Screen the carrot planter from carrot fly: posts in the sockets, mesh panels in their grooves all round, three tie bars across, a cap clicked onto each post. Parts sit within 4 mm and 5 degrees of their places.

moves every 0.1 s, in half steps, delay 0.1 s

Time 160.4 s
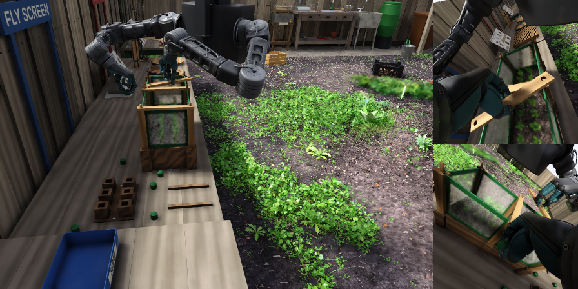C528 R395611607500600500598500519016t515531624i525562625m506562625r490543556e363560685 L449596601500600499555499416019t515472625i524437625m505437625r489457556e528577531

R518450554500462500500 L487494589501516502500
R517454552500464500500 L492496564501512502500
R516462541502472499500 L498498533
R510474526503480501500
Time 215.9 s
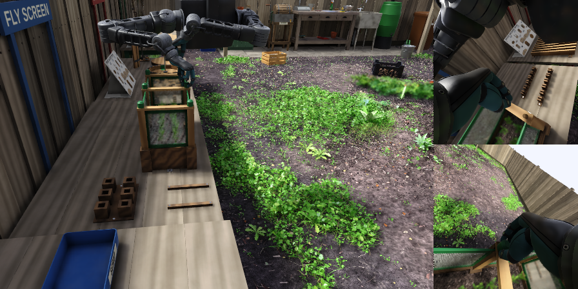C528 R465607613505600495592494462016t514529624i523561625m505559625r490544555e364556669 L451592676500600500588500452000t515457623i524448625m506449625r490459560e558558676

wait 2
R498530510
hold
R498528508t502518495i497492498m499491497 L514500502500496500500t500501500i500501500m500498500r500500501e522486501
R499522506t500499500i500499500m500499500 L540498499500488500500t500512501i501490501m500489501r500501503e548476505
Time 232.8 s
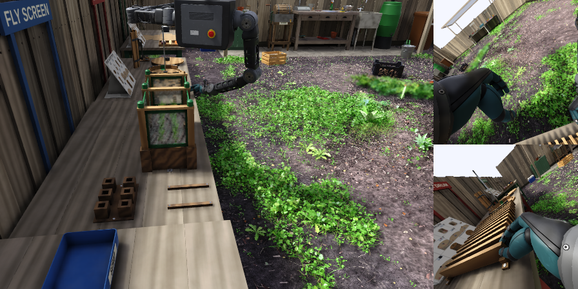C528 R455682816405530507507500600007t515533624i524555625m506556625r490541558e563627743 L464586866500600500403500478044t515483624i524424625m506423626r490460566e363550817

R523500503
R521502504
R513502501m500493497r500502499
R506500501
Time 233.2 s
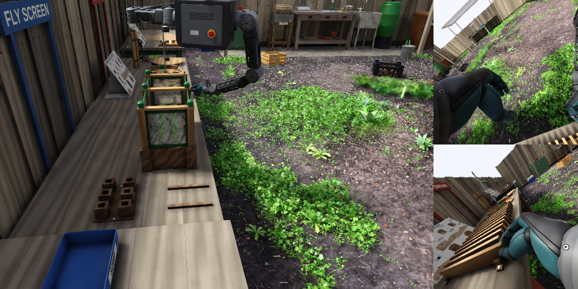C528 R459682817405530507507500600007t515533624i524555625m506556625r490542556e566627744 L464586866500600500403500478044t515483624i524424625m506423626r490460566e363550817

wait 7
Rt501512497i499494498m499495498
Rt500503499i500498499m500499499
Rt500498500i500502500m500502500
Rt500497500i500504500m500504500
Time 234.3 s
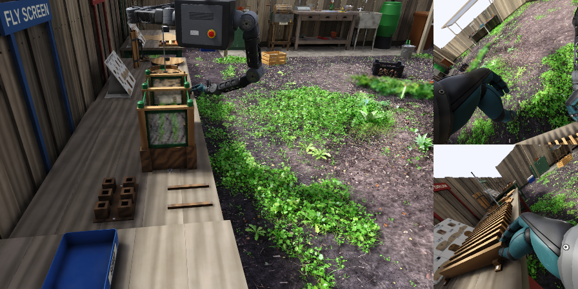C528 R459682817405530507507500600009t515532625i524556626m506557625r490544555e566627744 L464586866500600500403500478044t515483624i524424625m506423626r490460566e363550818

Rt500496500i500505500m500505500
Ri500504500
Rt500499500i500505500m500503500r500499503
Rt500501500r500499505
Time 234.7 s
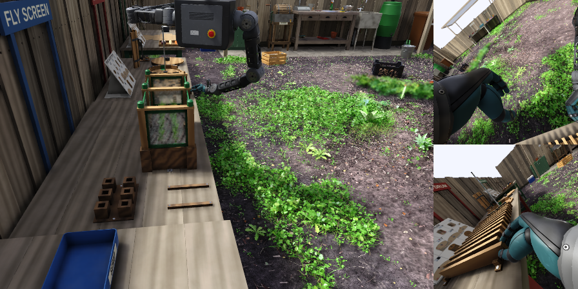C528 R459682817405530507507500600018t515529625i524561626m506562625r490544555e566627744 L464586866500600500403500478044t515483624i524424625m506423626r490460566e363550818

Rr500499505
Rr500499505
R498500498r500499505
R496502499500496498500r500499504
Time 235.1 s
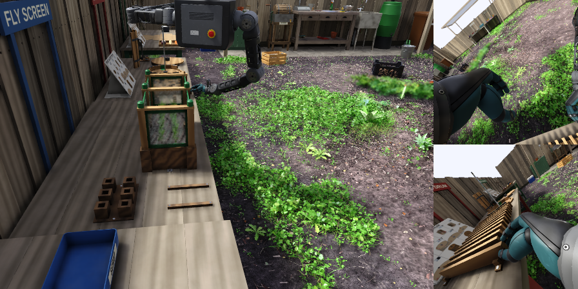C528 R459682817405530507507500600019t515530625i524564626m506563625r490542562e566627743 L464586866500600500403500478044t515483624i524424625m506423626r490460566e363550817

R494502499500494498500r500498503
R494502501500492498500r500499502
R494502499500492500500
R493502497500490500500
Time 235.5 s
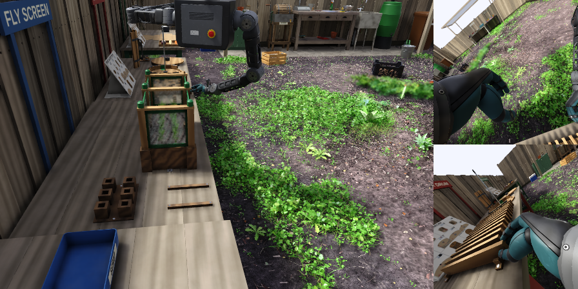C528 R458683817405531503503500600019t515530625i524564626m506563625r490540566e567626747 L464586866500600500403500478044t515483624i524424625m506423626r490460566e363550818

R494500499500490500500
R494500499500490498500
R494502499500492498500
R493504497500492500500
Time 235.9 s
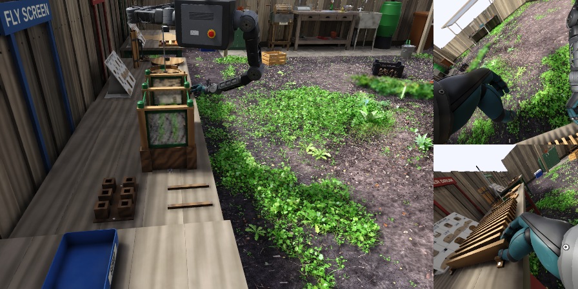C528 R457683816405532497497500600019t515530625i524564626m506563625r490540566e568625753 L464586866500600500403500478044t515483624i524424625m506423626r490460566e363550818

R494502499500490500500
R494502499500490500500
R494500499500490500500
R493502497498492500500
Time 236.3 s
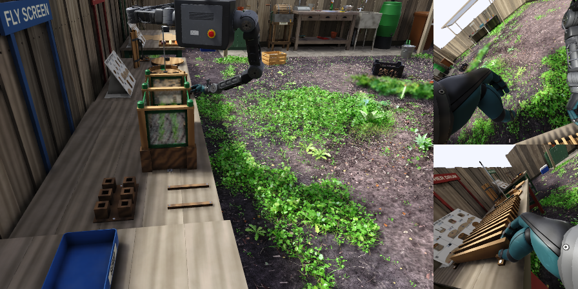C528 R456683816406532491491500600019t515530625i524564626m506563625r490540566e569623760 L464586866500600500403500478044t515483624i524424625m506423626r490460566e363550818

R494502499500494500500
R498502498500496500500
hold
hold
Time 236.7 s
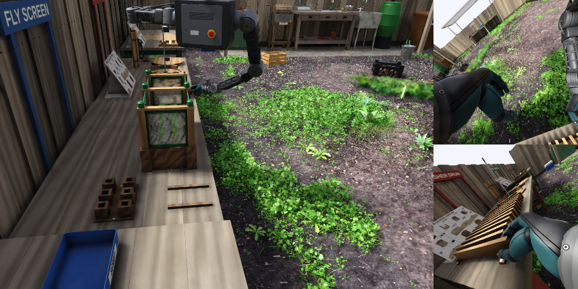C528 R455684816406531487487500599019t515530625i524564626m506563625r490540566e569622763 L464586866500600500403500478044t515483624i524424625m506423626r490460566e363550818

R500500500
Rt500503500i500497500m500498500
Rt500506500i500494500m500496500
Rt500506500m500496500
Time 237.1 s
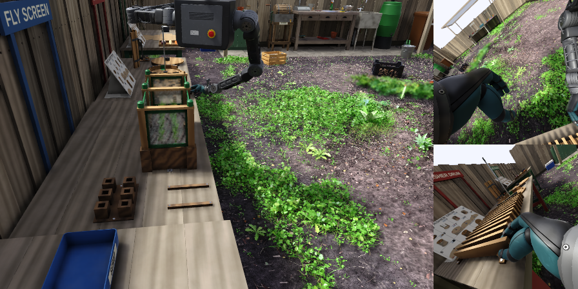C528 R455684816406531487487500599014t515532625i524561626m506561625r490540566e569622763 L464586866500600500403500478044t515483624i524424625m506423626r490460566e363550817

Rt500506500i500494500m500495500
Ri499499499m500498500
Rt501514495i498492497m500494497r500500499
Rt504532484i496484493m499486492r500500497
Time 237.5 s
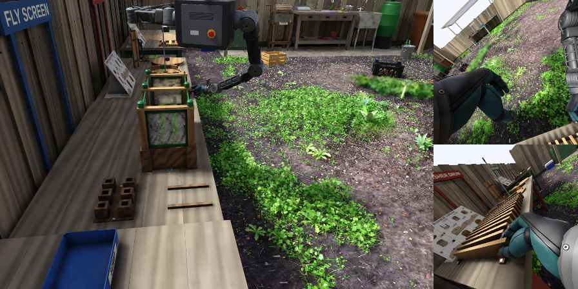C528 R455684816406531487487500599009t515536625i524559626m506559625r490540566e569622763 L464586866500600500403500478044t515483624i524424625m506423626r490460566e363550818

Rt507545471i495475488m498478487
Rt507545471i495475488m498478487r500500497
Ri495474487m498477487r500500497
hold
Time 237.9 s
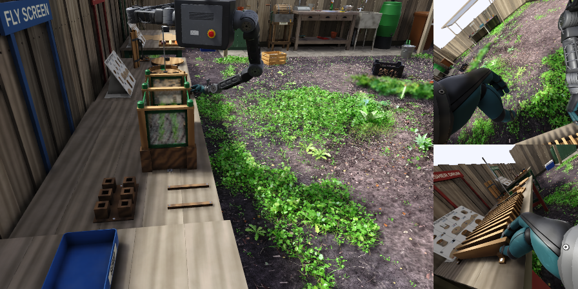C528 R455684816406531488487500599005t515538624i525558625m507558625r490541562e569622763 L464586866500600500403500478044t515483624i524424625m506423626r490460566e363550817

Ri494475488r500500497
Rr500501497
hold
Ri495474487r500501497
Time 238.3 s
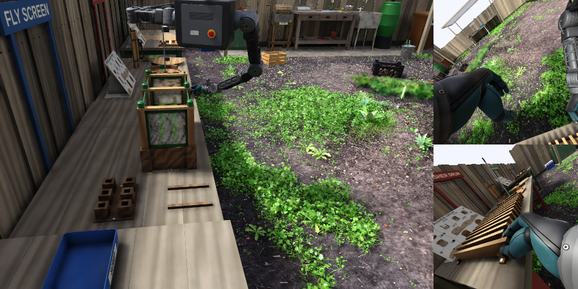C528 R455684816406531488487500599005t515538624i523558626m506558625r490541558e569622763 L464586866500600500403500478044t515483624i524424625m506423626r490460566e363550817

R500494500
R500486500
R500478500r500501499
R502478500
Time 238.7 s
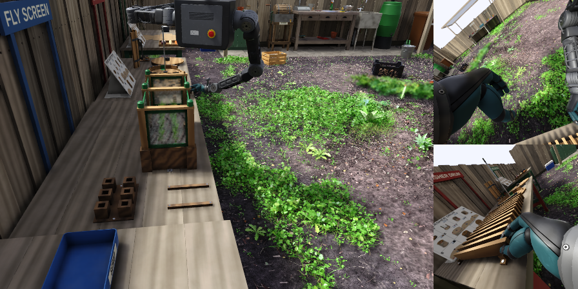C528 R455681816406531488487501599005t515538624i525558625m506558625r490542556e570622761 L464586866500600500403500478044t515483624i524424625m506423626r490460566e363550817

R500474500
R500472500
R500466500
R500460500
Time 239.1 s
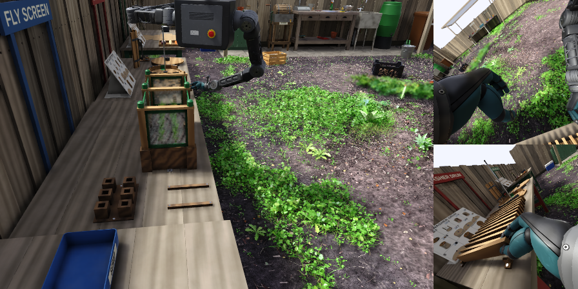C528 R455676816406532488487501599005t515538624i525558625m506558625r490543556e573622759 L464586866500600500403500478044t515483624i524424625m506423626r490460566e363550817

R500456500
R500458500500500502500
R500470500
R500486500
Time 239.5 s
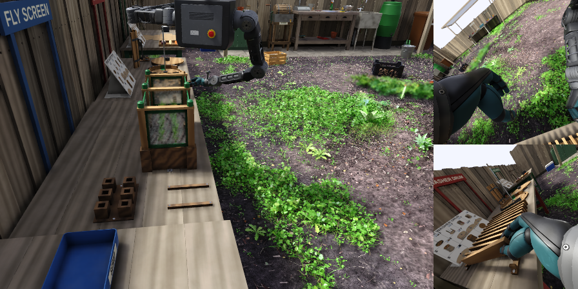C528 R455668816406532488487500599005t514538624i525557625m506558625r490543556e574623754 L464586866501600500403501478044t515483624i524424625m506423626r490460566e363550817

hold
hold
R504480499499500504500
R506458501499500506500
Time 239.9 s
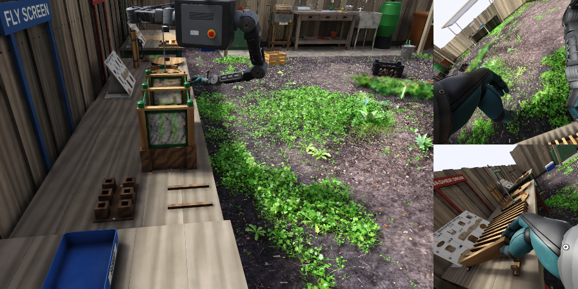C528 R455667816406531487487501599005t514538624i525557625m506558625r490543556e575623754 L464586866500600500403500478044t515483624i524424625m506423626r490460566e363550817

R511442502500500508500
R513440501499500506500
R523438501499500506500
R535438501499500504500t509544471
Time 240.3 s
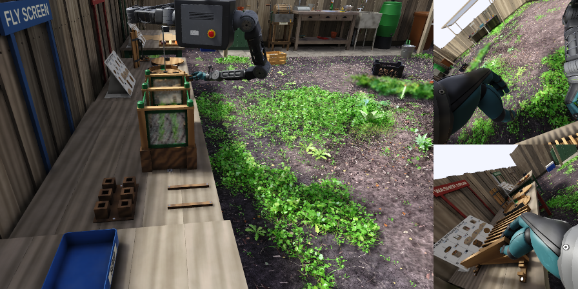C528 R458655816405527487487500599005t514538624i525557625m506558625r490543556e579622751 L464586866500600500403500478044t515483624i524424625m506423626r490460566e363550817

R556444502498500498500
R573450505497500495500
R585454504496500493500
R589458505498502490500
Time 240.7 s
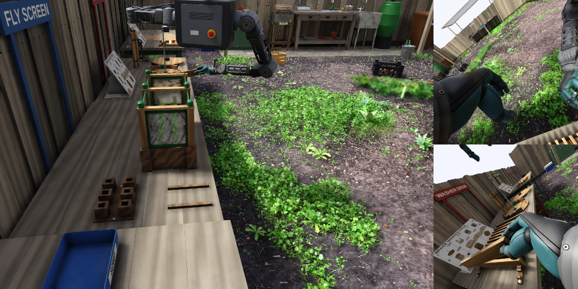C528 R471645817406530487487503599005t514538624i525557625m506558624r490543556e591617746 L464586866501600500403501478044t515483624i524424625m506423626r490460566e363550817

R589460505498502490500
R587462504498500490500
R591462503498500490500
R592466500495502489500
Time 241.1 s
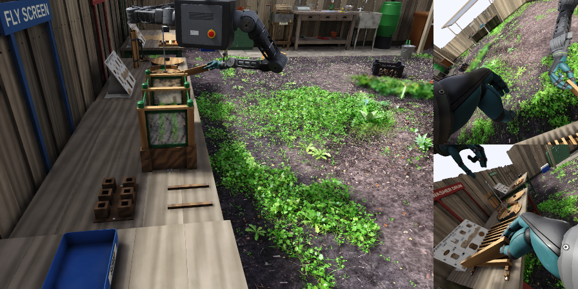C528 R489637818408537488489505599005t514538624i525557625m506558625r490543556e605606743 L464586866501600500403501478044t515483624i524424625m506423626r490460566e363550817

R592472492493504487500
R590476489491504488500
R593480484489504486500e560414475
R594486481486504485500e555410472
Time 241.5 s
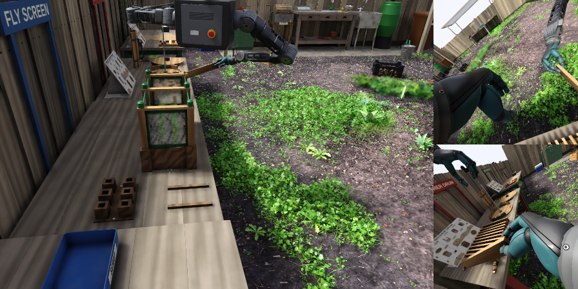C528 R508632816412545488492511599005t514538624i525557625m506558624r490543556e618591738 L464586866501600500403501478044t515483624i524424625m506423626r490460566e363550817

R593492474486506485500e545412462
R589498468484508485500e537414455
R586504465482510483500e529418453
R586510463482510483500e523420454
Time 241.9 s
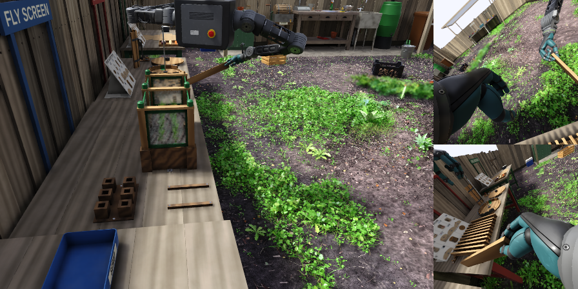C528 R527632810417554487500523597005t514538624i525557625m506558625r490543556e626573729 L464586866501600500403501478044t515483624i524424625m506423626r490460566e363549817

R585514459482512483500
R582516455480512484500
R580520454478514482500
R580522454480514482500
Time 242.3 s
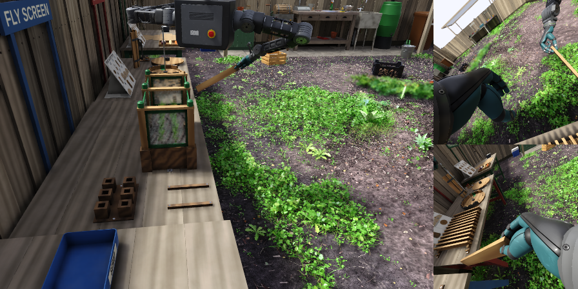C528 R544635801423562487512535593005t515538624i525557625m506558625r490543556e628558720 L464586866501600500403501478044t515483624i524424625m506423626r490460566e363550817

R582522453482514481500t510544471i493474486
R582520453482514483500
R580520454480516484500
R580520456482516481500
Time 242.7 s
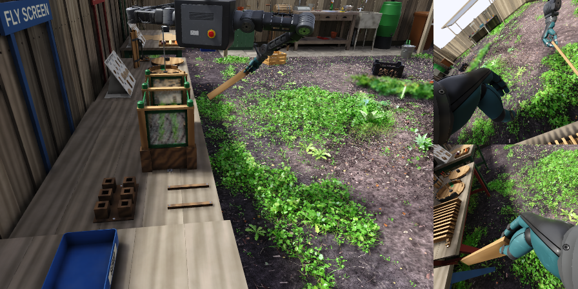C528 R561639792430570486526544586005t515537624i525557625m506558624r490543556e627545713 L464586866501600500403501478044t515483624i524424625m506423626r490460566e363550817

R580520454482516481500
R582520453482516481500
R582522453484518481500
R582522455484518481500
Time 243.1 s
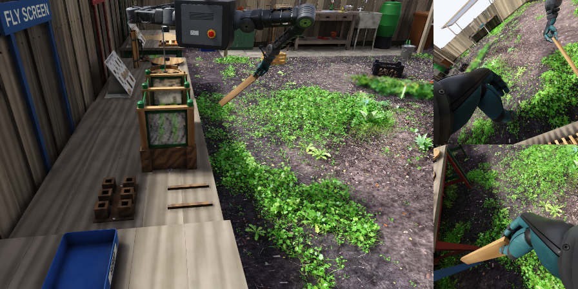C528 R578643782438577485542549576005t515537624i525557625m506558624r490543556e625535709 L464586866501600500403501478044t515483624i524424625m506423626r490460566e363550817

R582522453484518483500
R582520453484518483500
R580520454486518481500
R580520456486518481500
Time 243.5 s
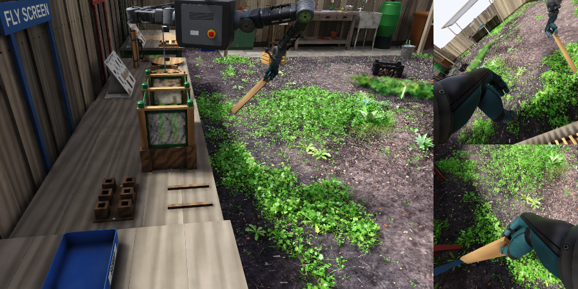C528 R594648773446583484557550565005t516537624i525557625m506557624r490543556e622528706 L464586866500600500403501478044t515483624i524424625m506423626r490460566e363550817

R580520456487520480500
R584522453487520480500
R582522453488520482500e493500487
R582522453488520482500e495502489
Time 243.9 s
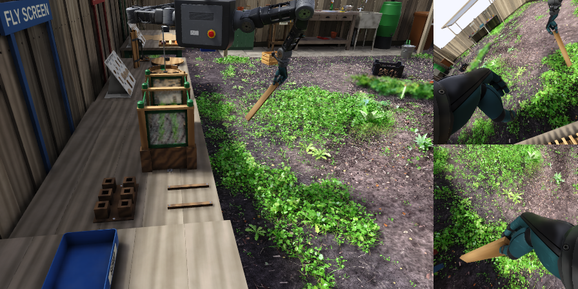C528 R611652763455588483572547551005t516537624i525557625m506557624r490543556e621526704 L464587866500600500403500478044t515483624i524424625m506423626r490460566e363550817

R582520455487520480500
R582520453489522480500
R580520456490522482500
R580520454490522482500
